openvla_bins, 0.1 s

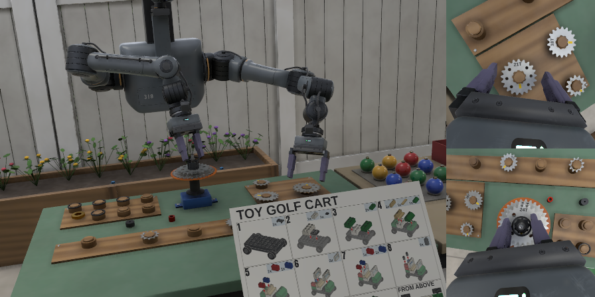R -93 21 1471, 28 95 -17, -89 18 -43, 42. L 262 86 1515, -17 97 -16, -88 -8 46, 94. Base. Camera 581, -6 -96 -28

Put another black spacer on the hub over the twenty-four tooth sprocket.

128 130 129 128 128 128 87 128 129 128 128 128 128 255 128 128 128
